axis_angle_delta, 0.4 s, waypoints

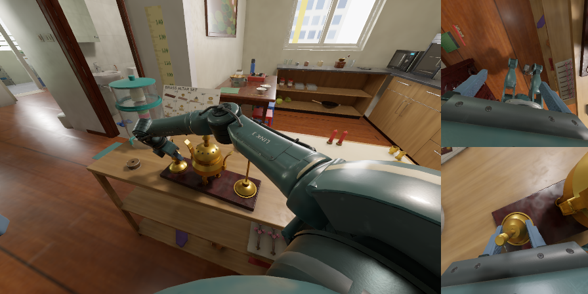R 636 -204 90, 15 -45 -88, -95 -32 0, 45. L 314 160 355, 0 0 -100, 0 -100 0, 110. Base. Head -37 36. Camera 99 -53 519, 65 -49 -59, -60 -80 0

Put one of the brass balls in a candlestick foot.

right position: 0.0 0.0 -0.1; rotation: 0.57 0.81 0.12 0.5; gripper: 6.0
left position: 0.1 0.0 0.0
base: 0.0 0.1 0.0
head: 0.1 0.0
